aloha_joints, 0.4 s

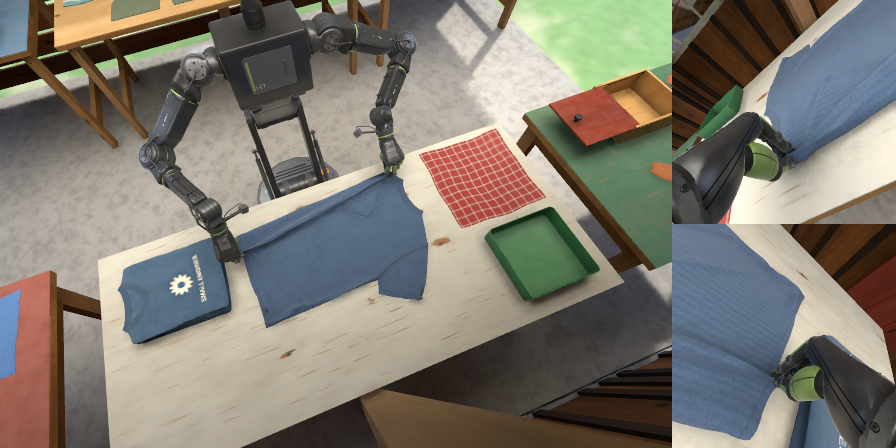R joints 39 50 -45 91 46 -66 31, 530 -321 34, -14 0 -99, 99 -2 -14, 0, tips 17 44 123, 25 51 126, 5 42 122, -10 43 56, -22 42 51. L joints 0 68 -31 122 13 -48 62, 416 314 28, 18 0 -98, -98 1 -18, 0, tips 15 -36 125, 25 -49 125, 6 -51 125, -10 -43 56, -22 -42 51. Torso joints 442. Base. Camera 1057 -106 1138, -42 12 -90, 36 93 -4
[0.003, 1.185, -0.544, 2.136, 0.220, -0.837, 1.082, 0.00, 0.015, -0.036, 0.125, 0.025, -0.049, 0.125, 0.006, -0.051, 0.125, -0.010, -0.043, 0.056, -0.022, -0.042, 0.051, 0.676, 0.880, -0.783, 1.586, 0.795, -1.153, 0.547, 0.00, 0.017, 0.044, 0.123, 0.025, 0.051, 0.126, 0.005, 0.042, 0.122, -0.010, 0.043, 0.056, -0.022, 0.042, 0.051, 0.442, 0.000, 0.000, 0.000]

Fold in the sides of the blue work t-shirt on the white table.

[0.003, 1.186, -0.544, 2.135, 0.221, -0.837, 1.081, 0.40, 0.015, -0.018, 0.125, 0.024, -0.073, 0.126, 0.006, -0.076, 0.125, -0.010, -0.041, 0.063, -0.021, -0.039, 0.058, 0.676, 0.880, -0.783, 1.585, 0.795, -1.154, 0.547, 0.40, 0.015, 0.017, 0.124, 0.024, 0.075, 0.125, 0.007, 0.072, 0.125, -0.010, 0.041, 0.062, -0.021, 0.039, 0.059, 0.442, 0.000, 0.000, 0.000]
